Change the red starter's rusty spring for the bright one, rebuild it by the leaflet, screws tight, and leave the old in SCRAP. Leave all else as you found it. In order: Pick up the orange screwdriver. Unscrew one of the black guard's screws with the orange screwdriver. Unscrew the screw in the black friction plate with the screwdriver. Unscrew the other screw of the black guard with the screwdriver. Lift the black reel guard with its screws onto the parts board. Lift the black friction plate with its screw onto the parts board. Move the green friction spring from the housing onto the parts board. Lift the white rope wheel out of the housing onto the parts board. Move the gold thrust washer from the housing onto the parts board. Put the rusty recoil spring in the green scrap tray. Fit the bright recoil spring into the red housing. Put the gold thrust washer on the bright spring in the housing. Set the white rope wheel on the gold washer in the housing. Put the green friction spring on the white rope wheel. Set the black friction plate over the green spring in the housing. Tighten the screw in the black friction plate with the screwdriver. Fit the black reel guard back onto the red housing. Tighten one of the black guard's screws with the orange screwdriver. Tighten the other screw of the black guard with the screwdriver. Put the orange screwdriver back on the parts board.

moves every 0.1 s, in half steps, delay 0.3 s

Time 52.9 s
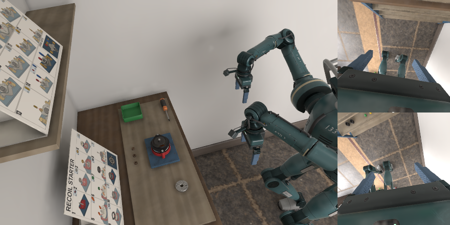C542 R577711506501600499490501600110e636658551 L563705408500600501490499599110e615664355

hold
R500496500 L500496500
R500488500e500488500 L500488500e500488500
R500474500e500472500 L500474500e500472500
R500462500e500460500 L500462500e500460500
R500452500e502456499 L500452500e501456502
R500448500e502456499 L500448500e501456502
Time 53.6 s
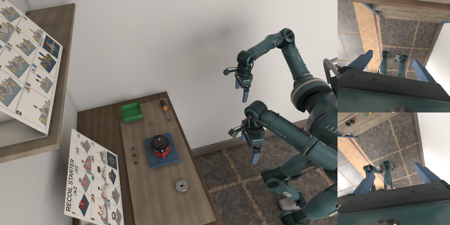C542 R577709506501600499490501600110e637657551 L563703408500600501490499599110e615663355

R500450500e502456499 L500450500e501456502
R500456500e500456500 L500456500e500458500
R500458500e500458500 L500460500e500458500
R500458500e500458500 L500458500e500458500
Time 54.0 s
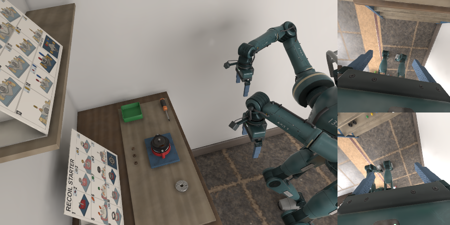C542 R577699506501600499490501599110e637648551 L563693408500600501490499599110e615654356

R500462500e500460500 L500460500e500460500
R500462500e500460500 L500462500e500460500
R500460500e500460500 L500462500e500460500
R500458500e500460500 L500460500e500460500
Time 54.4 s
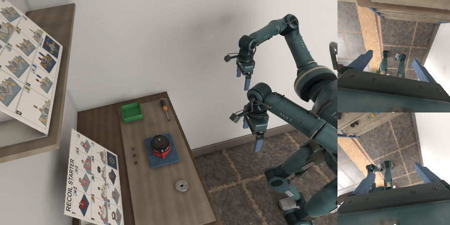C542 R577690506501600499490501600110e637639551 L563684408500600501490499599110e615645356

R500462500e498462501 L500462500e499462498
R500460500e498458501 L500460500e499460498
R500458500e500456500 L500458500e500456500
R500462500e500458500 L500462500e500458500
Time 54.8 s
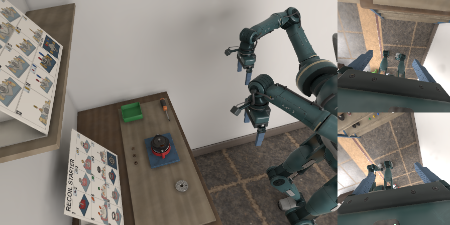C542 R577681506501600499490501600110e637630551 L563675408500600501490499599110e615636356

R500472500e499462503 L500470500e499462498
R500484500e499476503 L500484500e498476497
hold
hold
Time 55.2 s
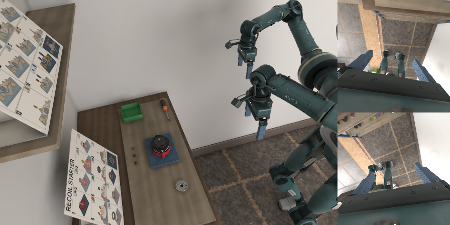C542 R577673506501600499490501600110e637621551 L563667408500600501490499599110e615627356

hold
hold
hold
B502499500
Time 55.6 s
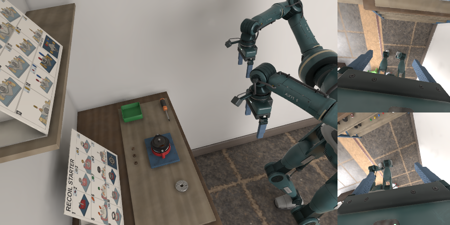C542 R577672506501600499490501600110e636618551 L563666408500600501490499599110e615625355

B508497502
B518493504
B528488507
B537484508
B543482510
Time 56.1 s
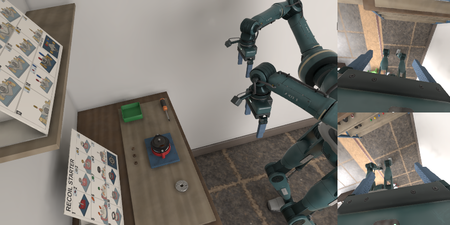C542 R576672506501600499490501599110e635618552 L562666408500600501490499599110e614624355

B550479512
B557477513
B562475514
B564474515
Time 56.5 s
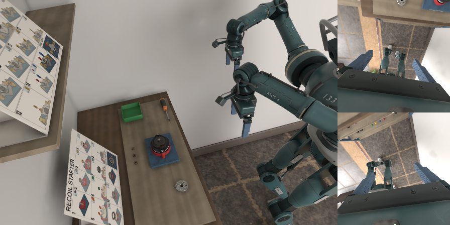C542 R562672508501600499488501599110e618618555 L550666410500600501488499599110e601624358

B564474515
B564474515
R500500500 B563474515
B560475514
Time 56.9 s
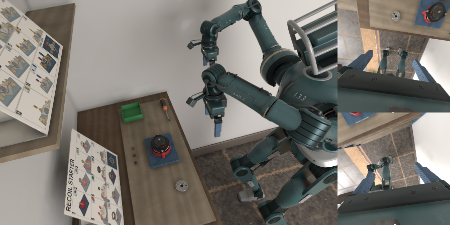C542 R530672511501600499484501599110e587618560 L522666412500600501483499599110e578624363

B556477513
B550480511
B544482510
B536485508
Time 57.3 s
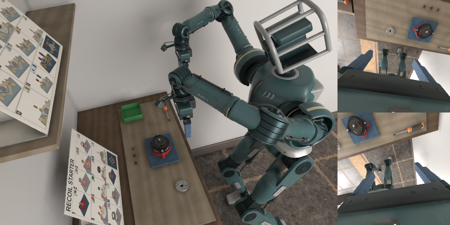C542 R499672513501600499479501598110e554618564 L496666413500600501479499598110e554624367

B527488507
B518492504
B509496502
hold
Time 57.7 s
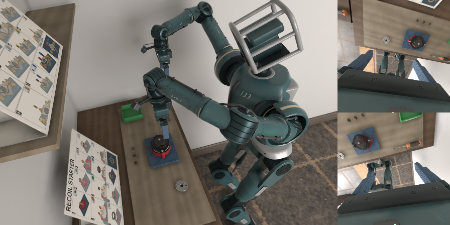C542 R477672513501600499476501597110e530618566 L477666413500600501476499597110e536624369

hold
hold
hold
hold
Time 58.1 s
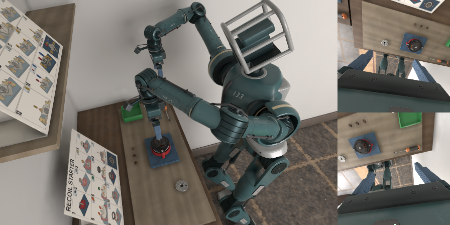C542 R472672513501600499476501597110e524618566 L472666414500600501475499597110e532624369

hold
hold
hold
R499502506500502500500
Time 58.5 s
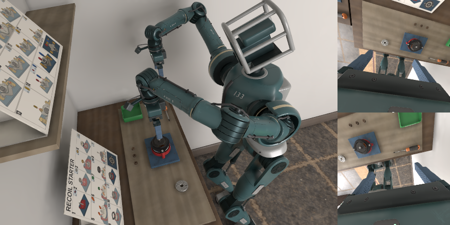C542 R472672513501600499476501597110e524618566 L473666414500600501475499597110e532624369

R496502515501510502500
R493504529499518503500
R490508543501524504500
R488514557501532504500e524512525
R489516566501540504500e531514528
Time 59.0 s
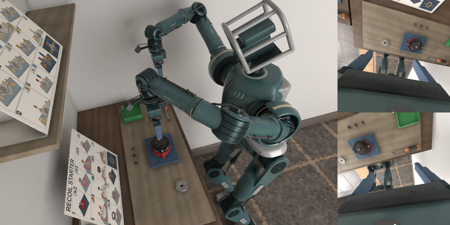C542 R472672515500600500480500598110e525619567 L472666413500600501475499597110e532624369

R490522574500546507500e532522534
R493530582499550506500e533532538
R495540585498552504500e532538541
R499550585497554502500e530546540
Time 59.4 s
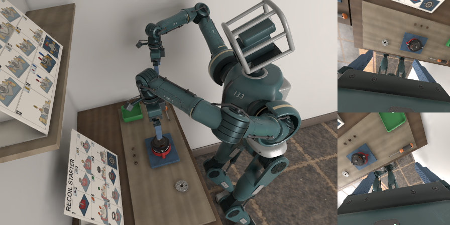C542 R469675527497600500505500600110e529622572 L472666413500600501475499597110e532624369

R502558578497556502500
R505568572497556499500
R507576560496554498500e520560533
R508582548496552498500e515570533
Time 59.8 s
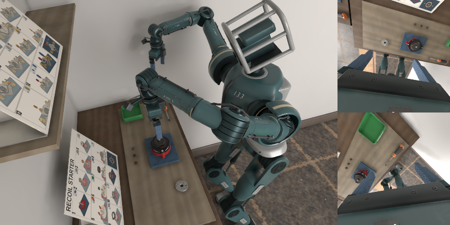C542 R469685545494600500543503590110e536630581 L472666414500600501475499597110e532624369

R508588533496548498500e506570527
R507588517497544495500e499566520
R505588504497540495500e493564514
R504584492498534494500e488562511
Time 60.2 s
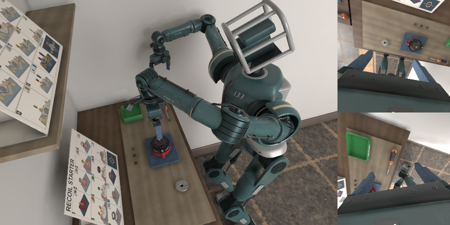C542 R470701556495600498574505567110e541643588 L472666414500600501475499597110e532625369

R502578482499530496500e479558505
R499572474499526496500e478556503
R497562471501522497500e474546498
R498552468502518499500e473536496
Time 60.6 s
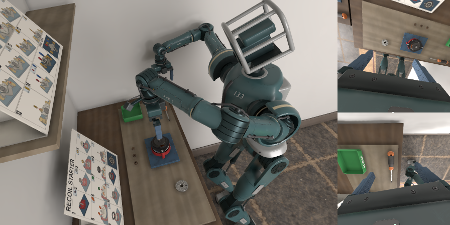C542 R471719556499600497590502545110e540657592 L472666414500600501475499597110e532624369

R499546469502514499500e477530494
R496536473503510501500
R498530475503508501500
R498522479503506501500
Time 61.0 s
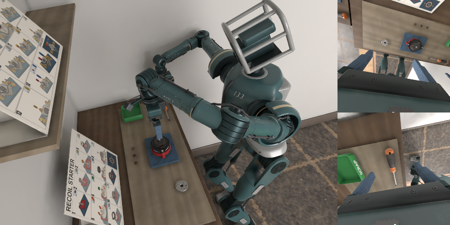C542 R471732549500600498595500530110e534667591 L472666414500600501475499597110e532624369

R498514487500504500500
R498506494500502500500
R499502498
hold
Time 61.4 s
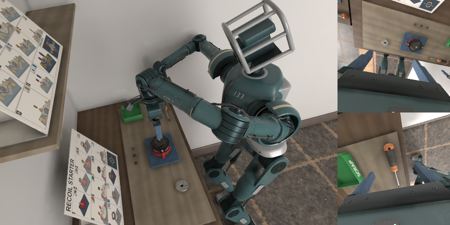C542 R470738545500600500597500525110e530672590 L472666414500600501475499597110e532624369

R500500500
hold
L505502504506500501460
L520506518523500506460
L538508535544500511460
L556508551566500516460
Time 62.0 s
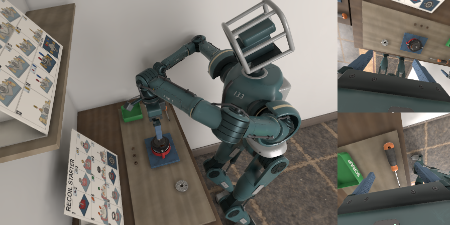C542 R470738544500600500597500525110e530673590 L472666414500600501475499597110e532624369

L566506559577500518464e571566391
L562504552572500517500e571564409
L547500541555500513500e554556437
L523498523529500507500e526536468
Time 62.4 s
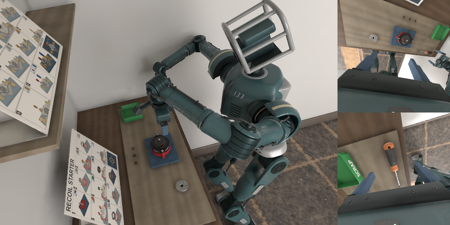C542 R470738544500600500597500525110e530673590 L479667420492595529477470592083e538631356

L507500507
L501500502
hold
hold
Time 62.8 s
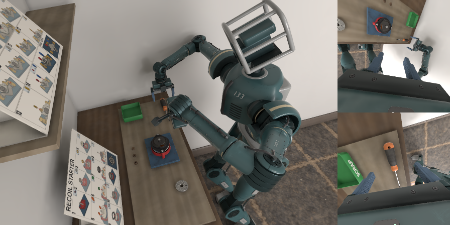C542 R470738544500600500597500525110e530673590 L489668428484576563481435573056e550642342

R500500500500500500460
R500500500500500500460
R500500500500500500460
R500500500500500500460
R500500500500500500464
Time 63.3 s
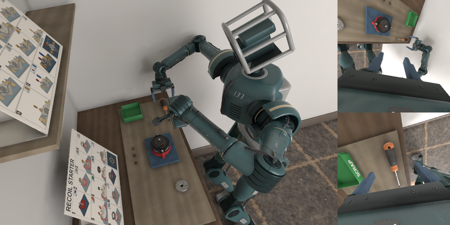C542 R470738544500600500597500525110e530673590 L489668429484576563481435573056e550642342

hold
hold
hold
hold
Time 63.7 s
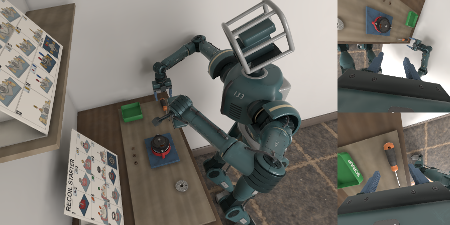C542 R470738544500600500597500525074e530673590 L489668429484576563481435573056e550642342

R501508497
R502522492
R500538486500498500500
R501548480
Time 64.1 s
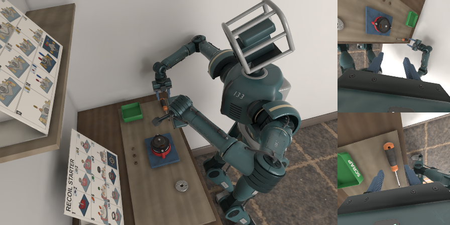C542 R470738544500600500597500525056e530673590 L489668429484576563481435573056e550642342

R500554483
R500554493
R500546500
R500536500
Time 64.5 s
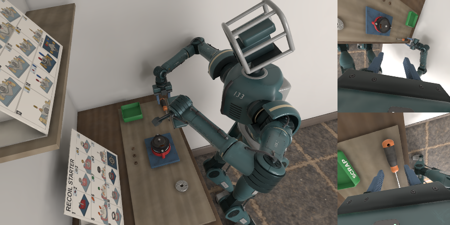C542 R470745541500600500597500525056e528676589 L489668429484576563481435573056e550642342

R500524500
hold
hold
R500498500500498500460
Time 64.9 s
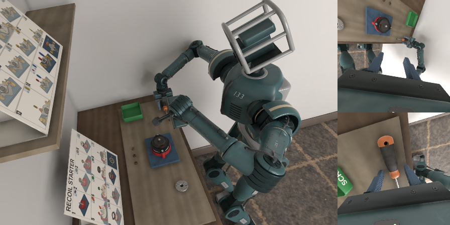C542 R471755540500600500597500525056e526680588 L489668429484576563481435573056e550642342

R500500500500498500460
R500500500500500500460
R500500500500500500460
R500500500500500500464
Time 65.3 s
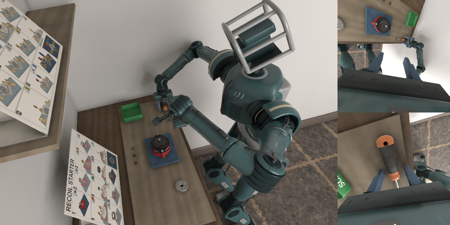C542 R471756540500600500597500525056e526681587 L489668429484576563481435573056e550642342

hold
hold
hold
R500466500
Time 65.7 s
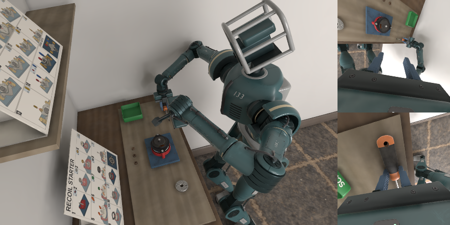C542 R471756540500600500597500526027e526681587 L489668429484576563481435573056e550642342

R502430499
R501404497500502500500
R502398492499510498500
R503402472496534493500
